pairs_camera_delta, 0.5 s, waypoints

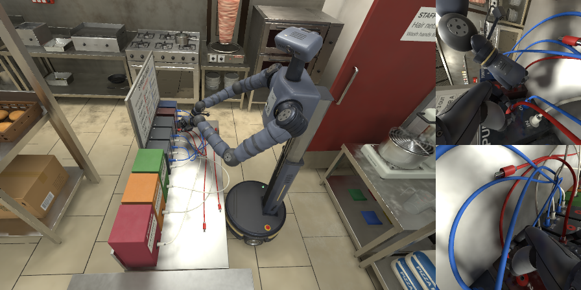R -253 -122 1483, -74 18 65, 0 96 -28, 3, tips 16 34 124, 16 58 126, 7 45 63, -10 43 56, -22 42 51. L -244 -102 1346, -72 52 45, 6 70 -71, 3, tips 16 -34 124, 16 -60 125, 7 -45 63, -10 -43 56, -22 -41 51. Base. Camera 1002, 6 -71 -70

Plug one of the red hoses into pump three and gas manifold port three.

R: position x=+0 y=+0 z=+0 grip=-3 thumb thumb_x=+2 thumb_y=+31 thumb_z=-14 index index_x=+5 index_y=-31 index_z=-16 middle middle_x=+0 middle_y=-1 middle_z=+1 ring ring_x=+0 ring_y=+0 ring_z=+0 little little_x=+0 little_y=+0 little_z=+0 | L: position x=+0 y=+0 z=+0 grip=-3 thumb thumb_x=+3 thumb_y=-14 thumb_z=-5 index index_x=+2 index_y=+13 index_z=-5 middle middle_x=+0 middle_y=+0 middle_z=+0 ring ring_x=-1 ring_y=+0 ring_z=+0 little little_x=+0 little_y=+0 little_z=+0 | base forward=+0 left=+0 turn_left=+0.0
